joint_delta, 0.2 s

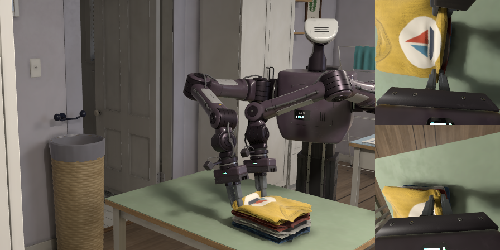R joints 100 40 -113 88 -56 14 -17, 566 -154 884, 11 28 -95, -35 -89 -30, 17. L joints 106 -19 -114 79 -76 9 165, 434 -106 885, 21 17 -96, -35 -91 -24, 7. Torso joints 699. Base. Camera 2127 333 1455, -90 -39 -19, -40 92 1

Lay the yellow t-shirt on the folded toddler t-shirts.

R513484485494491507505532 L498516507514511495501537 B500500500
